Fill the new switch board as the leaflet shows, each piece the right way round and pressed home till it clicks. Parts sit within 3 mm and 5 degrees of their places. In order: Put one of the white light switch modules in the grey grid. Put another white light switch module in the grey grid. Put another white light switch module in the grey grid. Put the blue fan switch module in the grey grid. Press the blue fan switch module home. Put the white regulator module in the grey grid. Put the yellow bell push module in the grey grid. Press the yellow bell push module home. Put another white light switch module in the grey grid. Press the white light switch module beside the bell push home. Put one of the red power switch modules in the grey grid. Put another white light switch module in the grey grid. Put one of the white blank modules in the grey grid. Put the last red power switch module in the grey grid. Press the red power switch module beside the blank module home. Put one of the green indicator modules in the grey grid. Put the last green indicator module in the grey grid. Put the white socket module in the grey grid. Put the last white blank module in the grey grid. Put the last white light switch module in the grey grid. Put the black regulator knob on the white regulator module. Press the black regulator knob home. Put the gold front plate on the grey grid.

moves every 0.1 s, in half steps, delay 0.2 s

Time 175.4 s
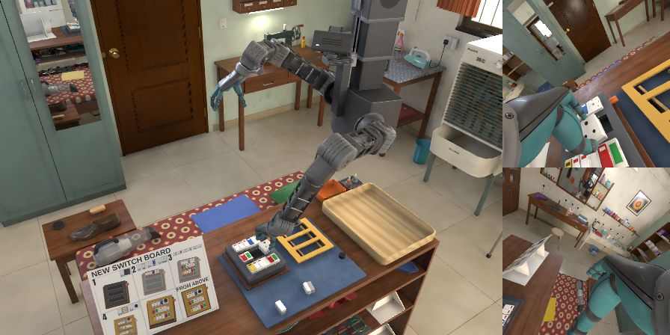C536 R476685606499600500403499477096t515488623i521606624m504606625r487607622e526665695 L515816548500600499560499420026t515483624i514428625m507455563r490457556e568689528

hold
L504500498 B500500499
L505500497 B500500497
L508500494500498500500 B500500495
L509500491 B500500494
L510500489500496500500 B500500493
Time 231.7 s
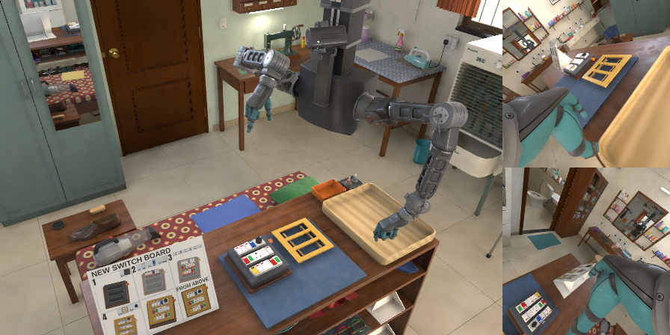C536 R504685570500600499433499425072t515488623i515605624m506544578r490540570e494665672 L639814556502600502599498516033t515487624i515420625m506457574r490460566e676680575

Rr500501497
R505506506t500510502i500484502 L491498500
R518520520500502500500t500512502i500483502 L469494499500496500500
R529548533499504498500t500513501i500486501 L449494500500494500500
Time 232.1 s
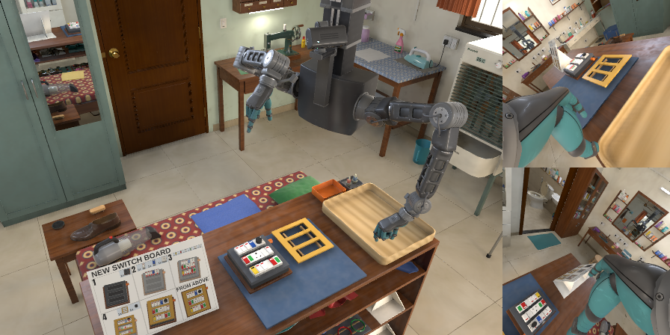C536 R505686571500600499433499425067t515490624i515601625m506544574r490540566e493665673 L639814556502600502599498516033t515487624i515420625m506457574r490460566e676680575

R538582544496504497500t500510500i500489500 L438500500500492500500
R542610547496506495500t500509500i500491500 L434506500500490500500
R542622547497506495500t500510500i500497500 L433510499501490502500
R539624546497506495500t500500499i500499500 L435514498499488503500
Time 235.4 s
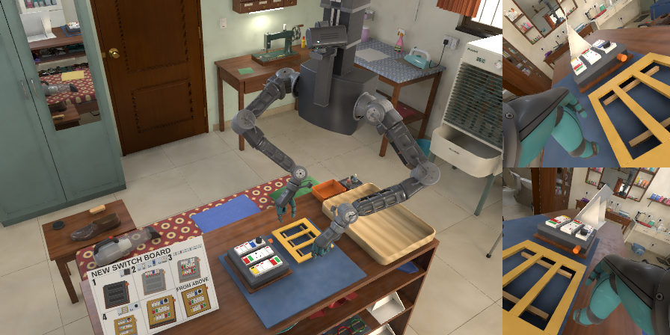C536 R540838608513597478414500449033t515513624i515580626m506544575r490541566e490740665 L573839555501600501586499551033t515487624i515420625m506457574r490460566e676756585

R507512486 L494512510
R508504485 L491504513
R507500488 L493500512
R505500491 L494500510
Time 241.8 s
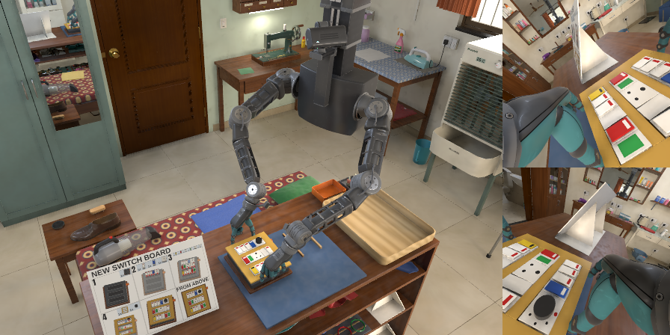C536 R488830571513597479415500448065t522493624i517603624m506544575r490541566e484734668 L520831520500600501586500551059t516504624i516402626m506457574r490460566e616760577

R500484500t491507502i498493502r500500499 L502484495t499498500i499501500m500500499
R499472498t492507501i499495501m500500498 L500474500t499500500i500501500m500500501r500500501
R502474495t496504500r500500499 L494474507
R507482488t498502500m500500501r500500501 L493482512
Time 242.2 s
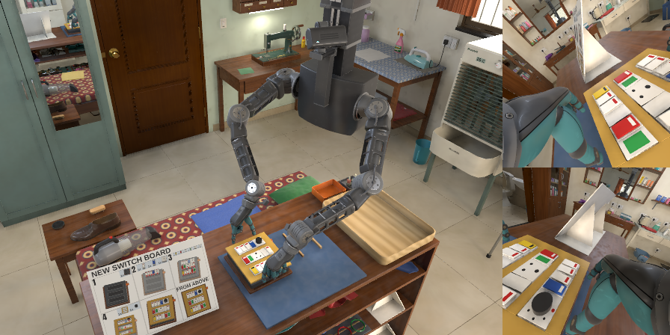C536 R488828572513597478415500448057t517497625i515596626m506544573r490541565e483732669 L522828519500600500586500552054t515500624i515405626m506457573r490459565e617760576

R514492478t499502500m500500501r500499500 L490492520
R517500474t499500500m500500501r500500501 L485500525
R513508481 L487508519
R505512491 L494512512
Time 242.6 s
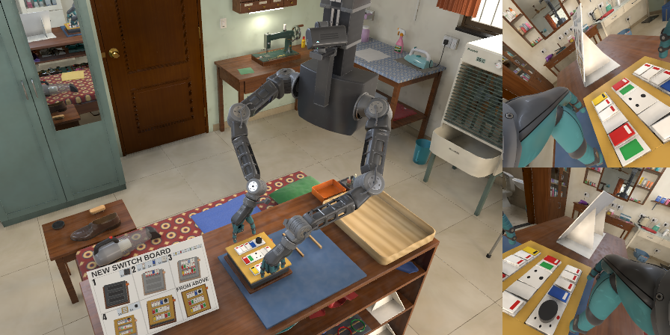C536 R491825568513597478415500448054t515500624i515595626m506544574r490540566e485732666 L519826523500600500586500552055t515501624i515405626m506457574r490460566e618760577

R502516499 L501516506
R503520505 L504520503502500499500
R503520507502498499500 L504522505
R504524509 L507526506501500497500
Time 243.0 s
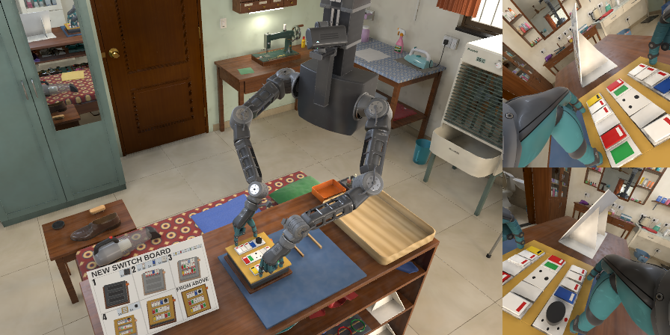C536 R491827566513597478414500448056t515498624i515594626m506544574r490541566e487733665 L518828524500600500586500552055t515502624i515406626m506457574r490460566e617761578

R504524509t500501500 L510526506i500498499
hold
Li500497499
Ri501501499 Lt500497501
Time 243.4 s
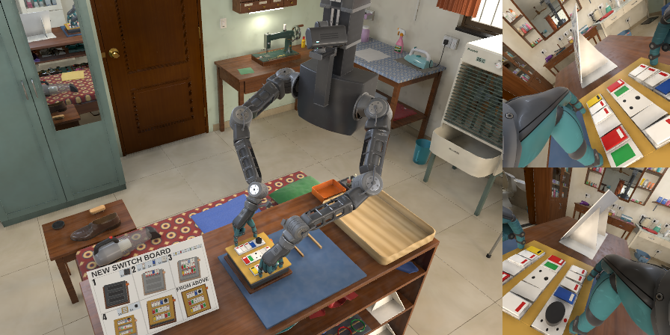C536 R491827566513597478415499448056t515497624i515594626m506544574r490541566e487733665 L518828524499600500586501552056t515503624i515407625m506457574r490460566e617761578

Rt500503501
Ri501502500 Lt501496501i500496500
R507520510t500499501i501506500 L511524508t501500501i500492500
R505512506t499491499i501514498 L507514506t501509499i501484497
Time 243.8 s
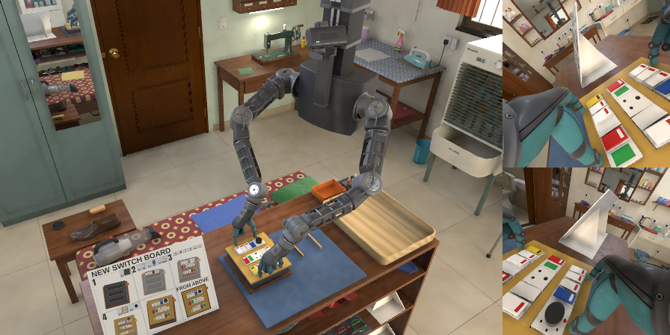C536 R490827566513597478415500448057t515497624i515594625m506544574r490541566e487733665 L518828524499600500586501552056t515503624i515407625m506457574r490460566e617761578

R504502503500502500500t499489497i501517496 L504502503t501511498i501481495
R506492504t499488496i500508498 L504492503500500500500t500513496i500493498
R503478501t500494497i500501500 L503478501t501508497i500501501
R496458497t500500501i499497501 L498458496t500502500
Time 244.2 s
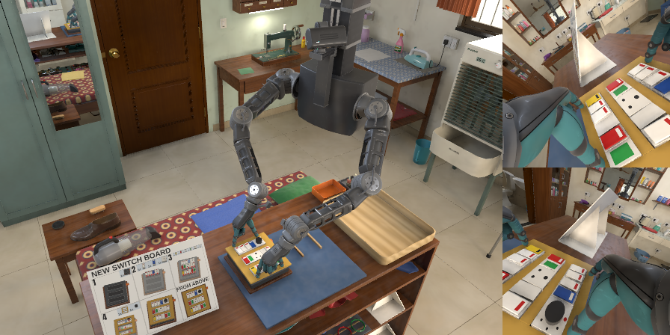C536 R491828567513597478414500448073t515488623i516609622m506544574r490541566e487734665 L518828524501600501586499552072t515510623i516391622m506457574r490460566e616761578

R497444499t500503502i499497501 L497442499t500498501i500503501
R500438500 L502438499
R500444500 L502444499
R502466499 L500466500
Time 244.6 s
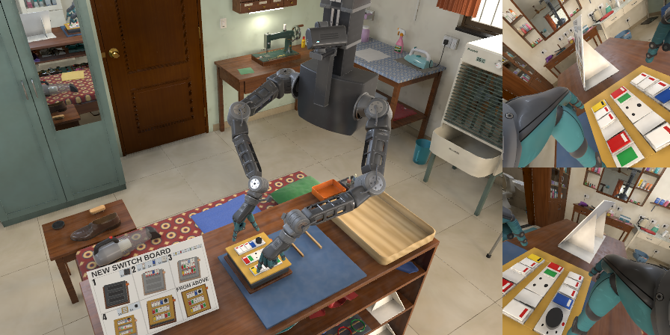C536 R491817567513597478414499449072t515488623i515606623m506544574r490541566e483727667 L518817524500600500586500552072t516513623i516395624m506457574r490460566e620759575

L500488500
hold
hold
hold
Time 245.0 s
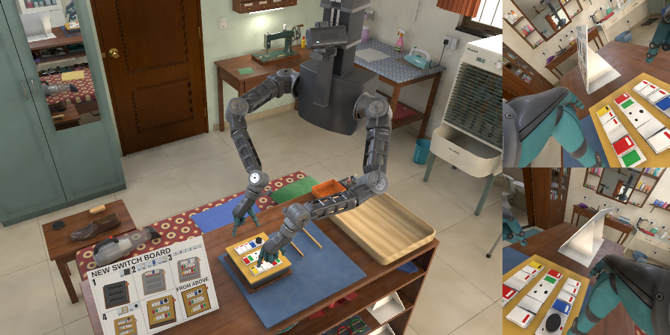C536 R491812567513597478414500448072t515488623i515606624m506544574r490541566e482724667 L519813524500600500586500552072t516512623i516394624m506457574r490460566e621758574

R500500500
hold
hold
hold
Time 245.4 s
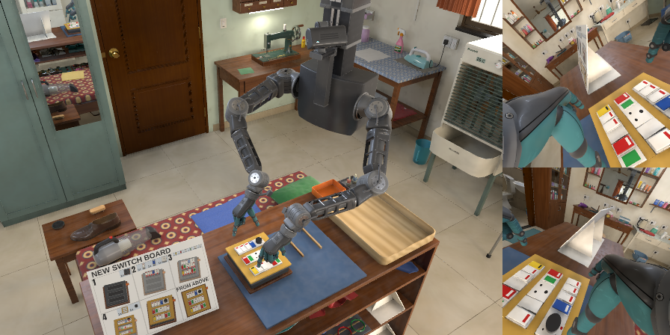C536 R491812567513597478414500448072t515488623i515606624m506544574r490541566e482724667 L518813524500600500586500552072t516512623i516394624m506457574r490460566e621758574

hold
hold
hold
hold
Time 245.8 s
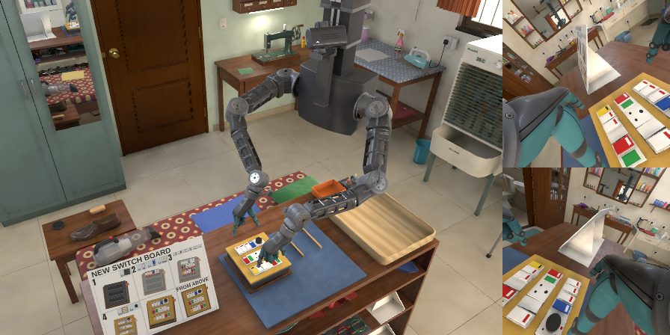C536 R491812567513597478414500448072t515488623i515606624m506544574r490541566e482724667 L518813524500600500586500552072t516512623i516394624m506457574r490460566e621758574

hold
hold
hold
hold
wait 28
done
